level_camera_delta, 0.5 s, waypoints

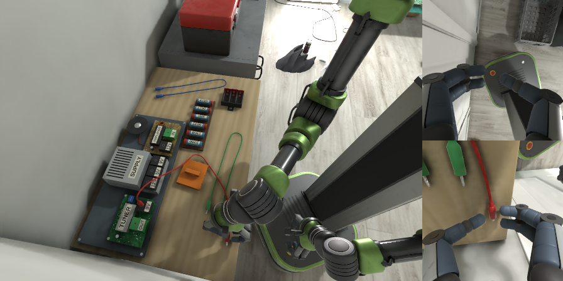R 30 717 106, 4 98 -22, 98 -8 -17, 21, tips 0 -20 130, 12 19 131, -12 19 130. L 245 843 116, -26 97 3, 13 0 99, 21, tips 0 19 130, 12 -19 130, -12 -19 130. Base. Camera 1585, -2 86 51, 100 3 0

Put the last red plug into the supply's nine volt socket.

R502518502500500500499t500500499i500500500m500500500 L500500500500500500501t500501500i500500500m500500500 B500500500
